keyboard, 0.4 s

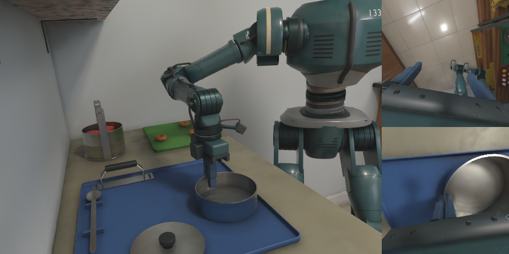R 28 354 639, 1 100 1, 46 0 -89, 3. L 754 147 494, 0 100 0, -98 0 20, 110. Base. Camera 388, -2 30 95, 100 7 0

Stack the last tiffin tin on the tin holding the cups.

R> a12 r36 w21 e7 x3
